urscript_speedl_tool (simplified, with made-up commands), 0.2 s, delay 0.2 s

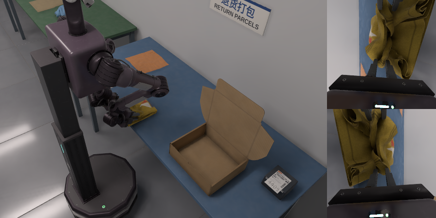R -121 1199 1154, 62 50 61, 40 -87 30, 22. L -208 1198 1269, 75 50 44, -40 87 -30, 22. Base. Camera 2042, 2 70 71, 100 -4 0

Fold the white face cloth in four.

right: speedl(in_tool([0.002, -0.003, -0.095, 0.13, 0.01, 0.01]), a=5)
right: rq_move(205)
left: speedl(in_tool([0.007, 0.003, -0.094, -0.12, -0.05, -0.03]), a=5)
left: rq_move(203)
set_base([0.000, 0.000, 0.00])
